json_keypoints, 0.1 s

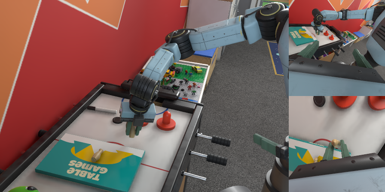R 472 -319 760, 3 -26 -96, -96 27 -10, 22. L 297 103 999, -5 -97 -25, -99 2 11, 110. Camera 862 499 1416, -40 -77 -49, -90 43 6
{"right": {"points": [468.9, -286.7, 875.7, 492.2, -324.3, 762.1, 451.6, -312.7, 757.9]}, "left": {"points": [303.2, 219.4, 1029.4, 232.9, 104.6, 1006.9, 362.0, 102.1, 992.0]}}

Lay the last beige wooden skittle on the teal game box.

{"right": {"points": [473.3, -290.2, 883.3, 501.5, -312.6, 767.1, 464.3, -299.5, 762.3]}, "left": {"points": [303.3, 219.4, 1029.4, 233.0, 104.6, 1006.9, 362.1, 102.1, 991.9]}}
